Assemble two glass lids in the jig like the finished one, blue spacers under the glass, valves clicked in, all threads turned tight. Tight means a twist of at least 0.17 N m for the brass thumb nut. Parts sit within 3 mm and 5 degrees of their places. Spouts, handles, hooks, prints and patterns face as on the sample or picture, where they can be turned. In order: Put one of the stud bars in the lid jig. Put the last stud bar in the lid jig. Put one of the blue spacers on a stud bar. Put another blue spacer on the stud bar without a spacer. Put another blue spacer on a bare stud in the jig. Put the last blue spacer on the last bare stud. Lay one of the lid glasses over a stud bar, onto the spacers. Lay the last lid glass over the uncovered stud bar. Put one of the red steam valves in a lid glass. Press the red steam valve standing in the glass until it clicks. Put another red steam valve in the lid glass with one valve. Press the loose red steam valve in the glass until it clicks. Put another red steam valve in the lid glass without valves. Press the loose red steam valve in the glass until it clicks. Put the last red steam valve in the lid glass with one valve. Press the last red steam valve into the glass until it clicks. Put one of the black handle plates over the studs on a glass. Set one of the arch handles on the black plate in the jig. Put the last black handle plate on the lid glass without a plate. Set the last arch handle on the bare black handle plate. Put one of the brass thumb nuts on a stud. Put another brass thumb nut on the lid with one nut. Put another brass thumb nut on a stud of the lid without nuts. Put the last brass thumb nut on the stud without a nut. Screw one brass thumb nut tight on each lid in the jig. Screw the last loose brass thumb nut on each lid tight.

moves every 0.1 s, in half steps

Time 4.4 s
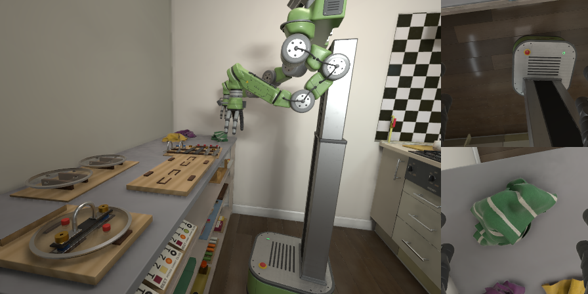C513 R511539699500600500468500405126t518426647i518574647m482574647r482426647e560487639 L518539499500600500532500595126t518574647i518426647m482426647r482574647e588504482

R501498497 L501500497
hold
hold
R503496495
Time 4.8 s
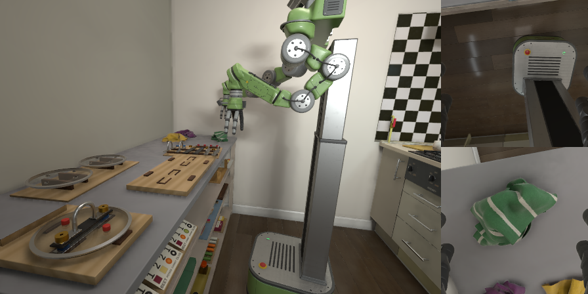C513 R511539699500600500468500405126t518426647i518574647m482574647r482426647e560487639 L518539499500600500532500595126t518574647i518426647m482426647r482574647e588504482

hold
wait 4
R501498496 L499500498t500499500i500501500m500501500r500499500
R499500485500496500500t500506500i500494500m500494500r500506500 L487498500501496502500t500494500i500506500m500506500r500494500
R495504472500490500500t500512500i500489500m500489500r500511500 L472498503501490504500t500488500i500512500m500512500r500488500
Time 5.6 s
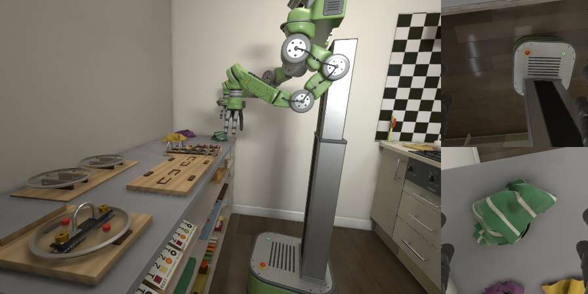C513 R511539698500600500469500405126t518427647i518572647m482572647r482428647e560488639 L517539499500600500531500595126t518572647i518428647m482428647r482572647e587504482

R492510458500482500500t500511500i500489500m500489500r500511500 L452498508502482506500t500489500i500512500m500512500r500488500
R488512447500478500500t500509499i500490499m500490499r500511499 L438500510503476508500t500491500i500511500m500511500r500489500
R486516433500474500500t500506500i500489500m500489500r500511500 L424498513506468511500t500494500i500504500m500504500r500496500e436522515
R483516425500470500500t500505500i500489500m500489500r500511500 L416498514508462512500t500495500i500504500m500504500r500496500
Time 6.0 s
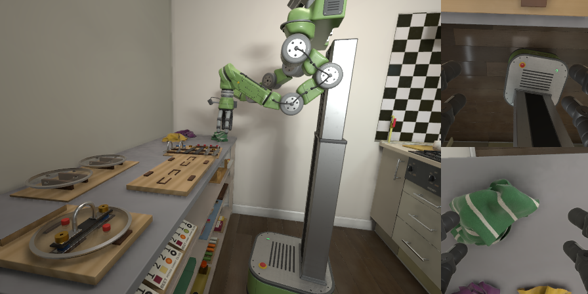C513 R509542687500600500484500401100t518441647i518558647m482558647r482443647e560497632 L504539502495600501514500599101t518559647i518441647m482441647r482559647e576507485

R484518421500466500500t500506500i500488500m500488500r500512500 L416496514511456513500t500498501i500513501m500513501r500487501
R484518421500466500500t500507500i500489498m500489498r500511498 L422496512513452514500t500504500i500501500m500501500r500499500
R482518422500468500500t500508500i500489494m500489494r500511494 L430496507515450514500t500499500i500499500m500499500r500501500
R482518422499468498500t500508500i500488488m500488488r500512487 L439496501516450511500t500498499
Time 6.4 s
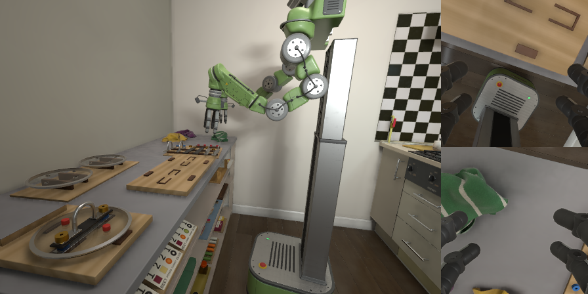C513 R505547671500600501508501400078t518449647i518543645m482543645r482457645e560507622 L487538505485599506480491598097t518559647i518446647m482446647r482554647e562514488

R485518423497468499500t500508498i500487486m500487486r500512486 L446498497518452509500
R485520423498468501500t500509495i500489490m500489490r500511490 L451498493520452508500
R482520422500468500500t500509491i500490495m500490495r500510495 L456496489519452506500
R482518422500468500500t500510487i500497498m500497498r500503498 L459496486521454506500
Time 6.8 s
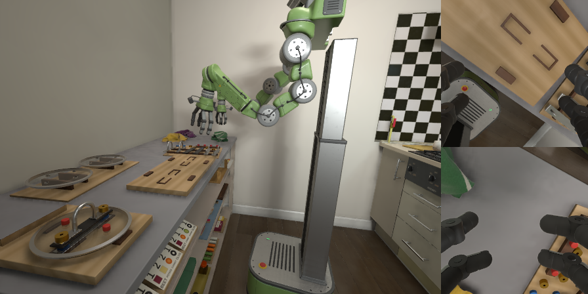C513 R501551655500600501532501405052t518461642i518529631m482529631r482471631e560514612 L476538504477596512448477582096t518556647i518444647m482444647r482556647e554520488

R483518424498468501500t500511488i500496499m500496499r500505499 L463496483522454503500
R485520423497468499500t500509493i500497500m500497500r500503500e500512481 L463498479522452501500e499472490
R485518423500468500500t500508497i500497500m500497500e499520465 L463498479522452497500
R485518423500468500500t500498502i500496499m500496499r500503499 L466496480524454496500
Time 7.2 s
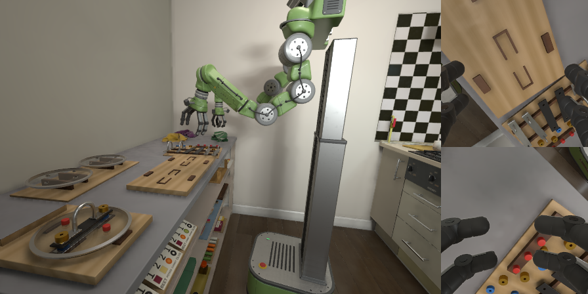C513 R496555639500600500553500415036t518473631i518525631m482525631r482476630e561518604 L467538500472594519424466555096t518556647i518444647m482444647r482556647e551518486

R485520425500468500500t500506497i500487494m500487494r500513494 L464496476522454497500
R481518424500468500500t500501499i500498499m500498499r500501499 L462496475521454495500
R483520424498468501500t500508497i500494498m500494498r500506498 L464498476522454490500
R483518425498468501500t500501501i500507503m500507503r500493503 L467498477521454489500
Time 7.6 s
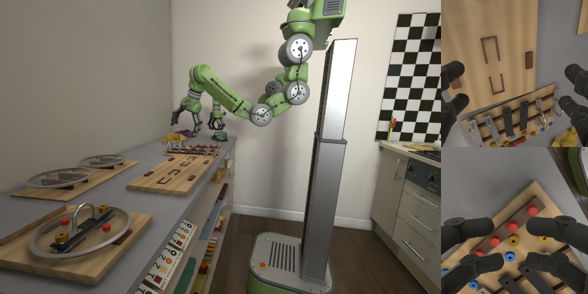C513 R492560622500600500572500430026t518476629i518518628m482518628r482481628e561522596 L459537495469592524409464521096t518556647i518444647m482444647r482556647e544519483

R485518425500468500500t500500501 L472496480520454489500
R485518425500468500500 L475494481519454487500
R485520425498468501500 L480496484518454485500
R483520425498468501500 L485498486516454486500
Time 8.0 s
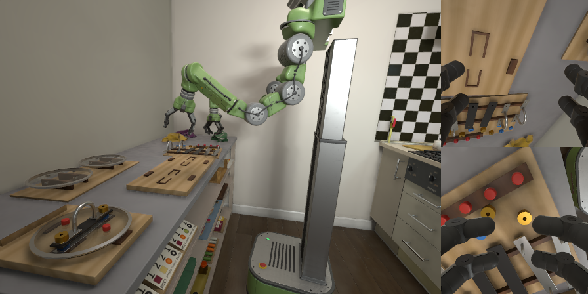C513 R489564606501600500586500449031t518476630i518523630m482523630r482476630e561523589 L453537491470591527405473484096t518556647i518444647m482444647r482556647e538518481

R483518425499468503500 L492496488516454484500
R483518425501468502500 L502496489515454482500
R483520425500468500500 L514496491511454484500
R483518425498468501500 L525498494509454484500
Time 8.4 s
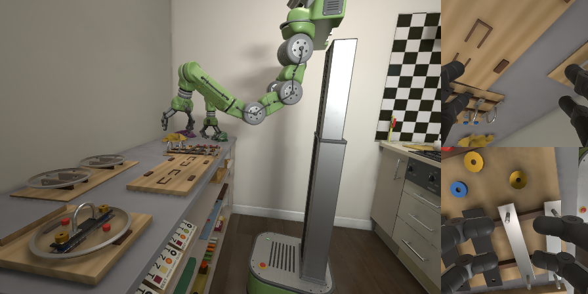C513 R485569590501600501596500472031t518476630i518524630m482524630r482476630e560523583 L452537489471592527414488450096t518556647i518444647m482444647r482556647e537518480

R486518433498472501500 L537496496508458485500
R490518444499476503500 L541494497506462485500
R494514458499480503500 L540496499504472488500
R496510470500486500500 L532498500502480493500
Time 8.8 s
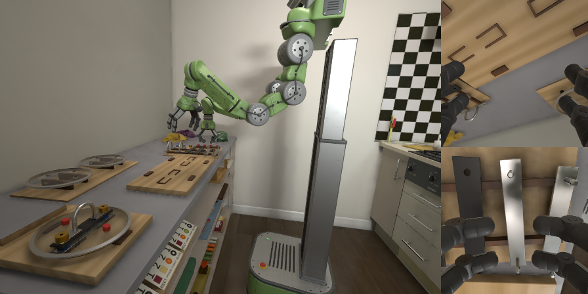C513 R482573577500600500599500490031t518476630i518524630m482524630r482476630e558522578 L460536488474594524430499428096t518556647i518444647m482444647r482556647e541519480

R497504486500494500500 L519500500501490496500
R501500496 L509498501
hold
R503498501
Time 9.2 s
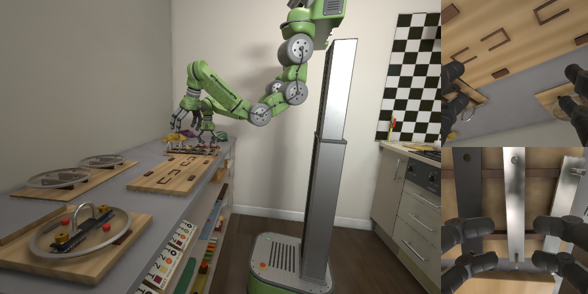C513 R481574575500600500600500493031t518476630i518524630m482524630r482476630e558522577 L462536488475594523434500425096t518556647i518444647m482444647r482556647e543519481

L503498501
hold
R505496503
L505496503
hold
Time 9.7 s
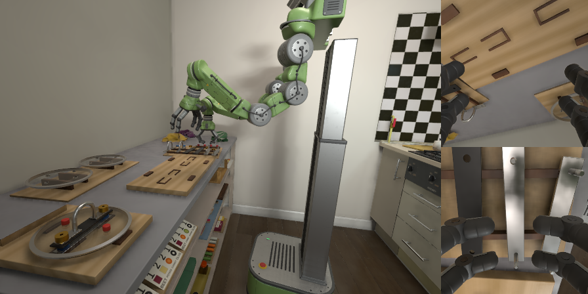C513 R481573576500600500600500493031t518476630i518524630m482524630r482476630e558522577 L462536488475594523434500425096t518556647i518444647m482444647r482556647e543519481

hold
hold
R503512503
R506528504
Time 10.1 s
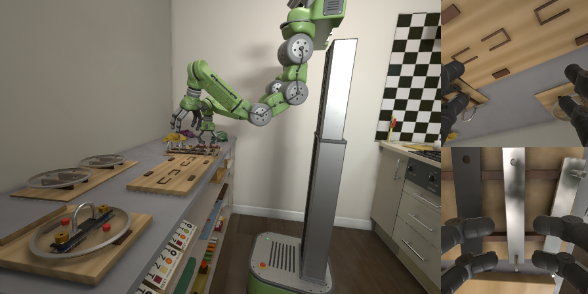C513 R481575576500600500600500492031t518476630i518524630m482524630r482476630e558522577 L462536488475594523434500425096t518556647i518444647m482444647r482556647e543519481

R508536504
R506536504
R503538503
R503538501
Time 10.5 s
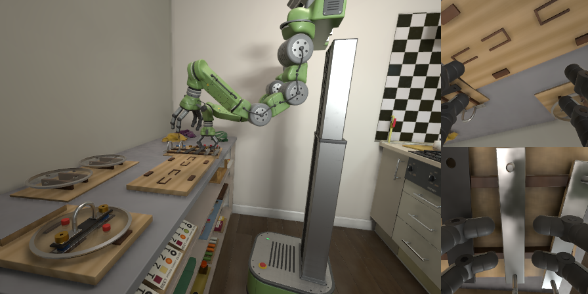C513 R482584576501600500600499492031t518476630i518524630m482524630r482476630e559523578 L462536488475594523434500425096t518556647i518444647m482444647r482556647e543519481

R503530501
R503520501
R503510501
hold
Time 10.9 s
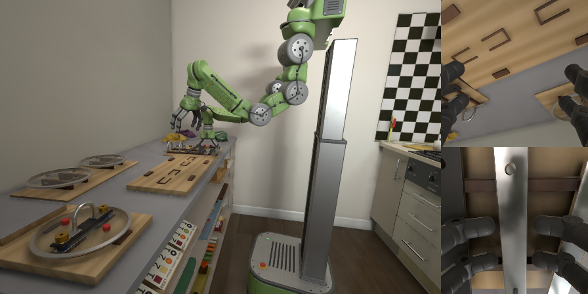C513 R482587576500600500600500492031t518476630i518524630m482524630r482476630e559523578 L462536488475594523434500425096t518556647i518444647m482444647r482556647e543519481

hold
Rt500504500i500498500m500498500r500502500
Rt500506500i500495500m500496500r500504500
hold
Ri500495500m500496500r500504500
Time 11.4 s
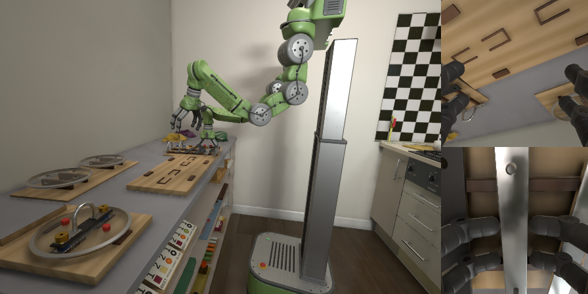C513 R482587576500600500600500492023t518481630i518520630m482521630r482479630e559523578 L462536488475594523434500425096t518556647i518444647m482444647r482556647e543519481

Rt500502500i500495500m500496500r500504500
Rt500498500i500501500m500496500r500504500
Ri500501500m500496500r500500501
Rt500500499i500497499m500499500r500502500
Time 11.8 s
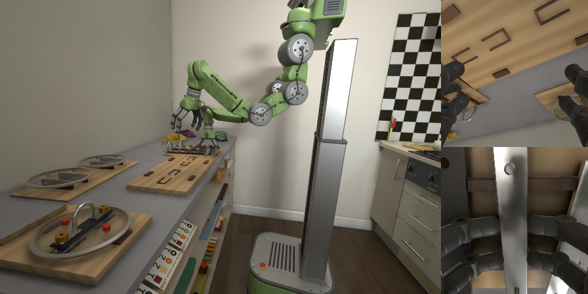C513 R482587576500600500600500492023t518480630i518519631m482519630r482482631e559523578 L462536488475594523434500425096t518556647i518444647m482444647r482556647e543519481

Rt500504498i500492497m500495497r500506497
Rt500507497i500489495m500491495r500510495
Ri500490495m500490495r500510495
Rt500505498i500491496m500492497r500508496
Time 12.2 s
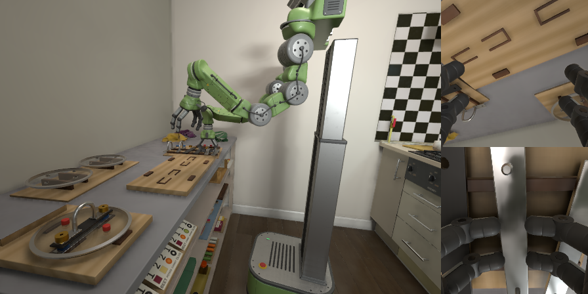C513 R482587576500600500600500492019t518481629i518517630m482518629r482483630e559523578 L462536488475594523434500425096t518556647i518444647m482444647r482556647e543519481

hold
Rt500505498m500491497r500509496
hold
R504498501
R504480501
R503458501
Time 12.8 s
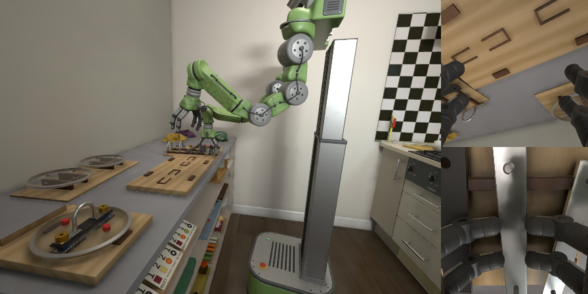C513 R482585576500600500600500492018t518482630i518517630m482517630r482482630e559523578 L462536488475594523434500425096t518556647i518444647m482444647r482556647e543519481

R501444502
R503448501
R502464499
R502484499
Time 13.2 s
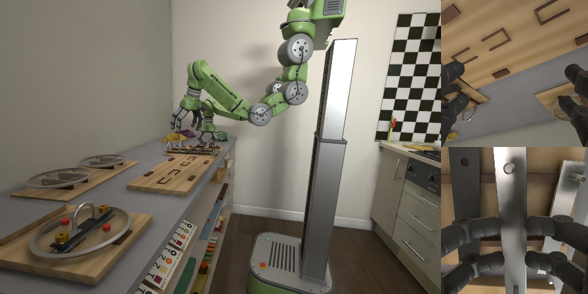C513 R482576576500600500600500492018t518482630i518516630m482517630r482482630e559523578 L462536488475594523434500425096t518556647i518444647m482444647r482556647e543519481

hold
hold
hold
hold
B500499504
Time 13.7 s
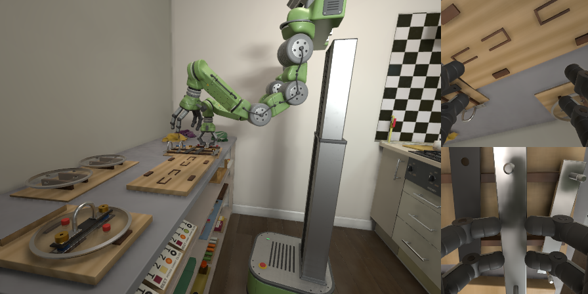C513 R482576576500600500600500493018t518482630i518516630m482517630r482482630e559522578 L462536488475594523434500425096t518556647i518444647m482444647r482556647e543519481

B500498511
B500497519
B500496526
B500494534
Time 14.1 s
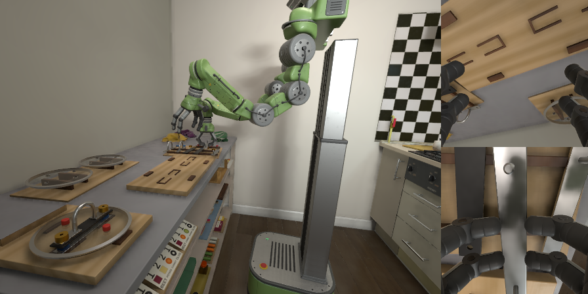C513 R480576571500600500600500497018t518482630i518516630m482517630r482482630e557522576 L465536481474594521437500422096t518556647i518444647m482444647r482556647e546519479

B500493541
B500491548
B501490554
B501489560
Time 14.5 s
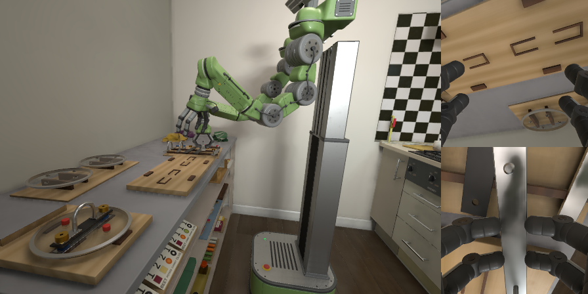C513 R476576558500600500600500509018t518482630i518516630m482517630r482482630e551522571 L472536467471594518447500415096t518556647i518444647m482444647r482556647e554519473

B501489565
B500488571
B501487575
B501487578
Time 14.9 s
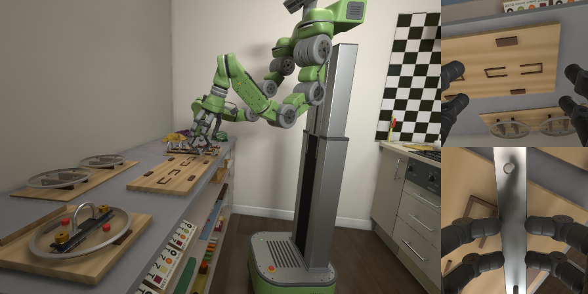C513 R474576532500600500595500531018t518482630i518516630m482517630r482482630e544522563 L489536443468594511467500405096t518556647i518444647m482444647r482556647e567519468

B501486581
B501486584
Rt500506496 B501485584
R501498504498500501500 B501485585
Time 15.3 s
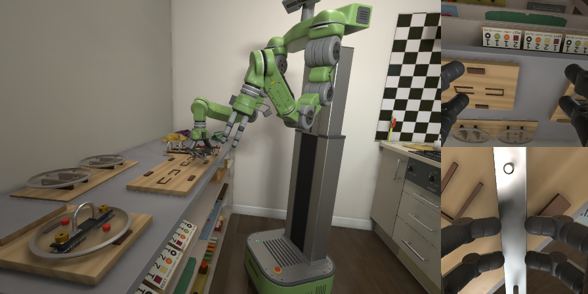C513 R476576508500600500586500551018t518482630i518516630m482517630r482482630e538522551 L511536424466594504488500401096t518556647i518444647m482444647r482556647e583519464

B501485586
B501485586
B501485584
B501486581
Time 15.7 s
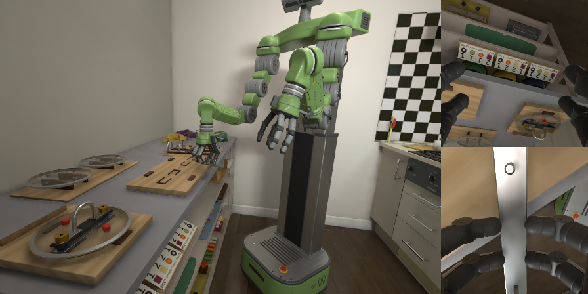C513 R488576478500600500568500573018t518482630i518517630m482517630r482483630e535523539 L545536407466594495517500401096t518556647i518444647m482444647r482556647e601519465

B501487578
B501487575
B501487571
B501489565
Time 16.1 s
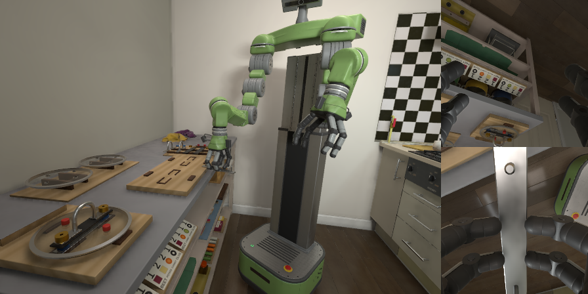C513 R501576459500600500553500585018t518482630i518517630m482517630r482483630e535523527 L571536400468594488536500407096t518556647i518444647m482444647r482556647e615519470

B500490560
B500491555
B500491548
B501493541
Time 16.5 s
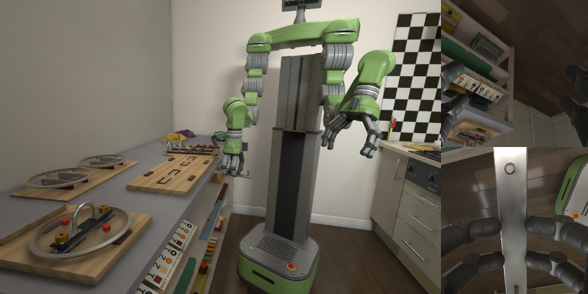C513 R517576444500600500536500593018t518482630i518517630m482517630r482483630e537523518 L596536400471594482553500415096t518556647i518444647m482444647r482556647e626519475

B500494534
B500495527
B500496520
B500498512
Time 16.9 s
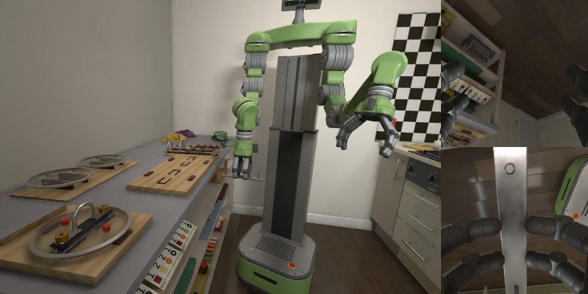C513 R524576438500600500528500596018t518482630i518517630m482517630r482483630e539523514 L607536401472594480560500420096t518556647i518444647m482444647r482556647e630519478

hold
hold
hold
hold
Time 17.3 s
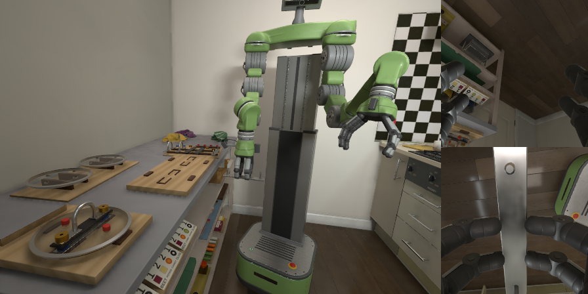C513 R525576438500600500527500596018t518482630i518517630m482517630r482483630e539523514 L608536401473594480560500420096t518556647i518444647m482444647r482556647e631519479

R499504503e499504498 L499504503e499506498
R499516503e499518498 L499516504e499518498
R499528504e499528498 L499528504e499530498
R501528502e499528498 L499528503e499530496
